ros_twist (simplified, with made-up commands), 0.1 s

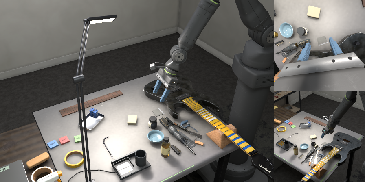R 553 56 112, 40 8 -91, 19 -98 0, 64. Camera 894 1127 967, -17 -79 -59, -98 22 -1

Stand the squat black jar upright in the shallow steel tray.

twist: {linear: {x: 0.019, y: 0.091, z: -0.028}, angular: {x: 0.03, y: -0.11, z: 0.04}}
gripper: {position: 0.064}
